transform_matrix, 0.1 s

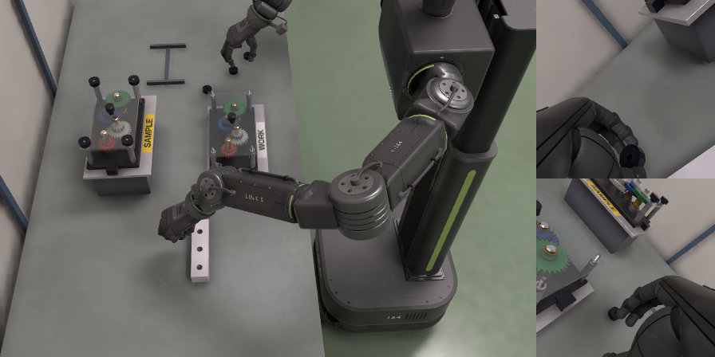R 461 -180 112, 0 1 -100, 98 20 0, 37, tips 13 15 105, 20 64 106, 6 64 106, -9 34 55, -19 33 48. L 607 309 64, 0 0 -100, -100 -6 0, 19, tips 13 -22 104, 20 -53 105, 5 -54 105, -8 -34 51, -18 -33 46. Base. Camera 457 1000 1173, -3 -60 -80, -100 5 0
right matrix: -0.203 0.979 0.000 0.461 0.979 0.203 0.009 -0.180 0.009 0.002 -1.000 0.112; gripper: 0.037; thumb: 0.013 0.015 0.105; index: 0.020 0.064 0.106; middle: 0.006 0.064 0.106; ring: -0.009 0.034 0.055; little: -0.019 0.033 0.048
left matrix: 0.060 -0.998 0.000 0.607 -0.998 -0.060 0.004 0.309 -0.004 0.000 -1.000 0.064; gripper: 0.019; thumb: 0.013 -0.022 0.104; index: 0.020 -0.053 0.105; middle: 0.005 -0.054 0.105; ring: -0.008 -0.034 0.051; little: -0.018 -0.033 0.046
base: 0.000 0.000 0.000

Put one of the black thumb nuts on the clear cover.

right matrix: -0.188 0.982 -0.005 0.451 0.982 0.188 0.000 -0.245 0.001 -0.005 -1.000 0.095; middle: 0.006 0.064 0.105; little: -0.018 0.033 0.048
left matrix: 0.043 -0.999 -0.001 0.587 -0.999 -0.043 0.004 0.249 -0.004 0.001 -1.000 0.089; gripper: 0.004; thumb: 0.014 -0.034 0.101; index: 0.019 -0.047 0.103; middle: 0.005 -0.048 0.102; ring: -0.008 -0.034 0.050; little: -0.017 -0.033 0.044
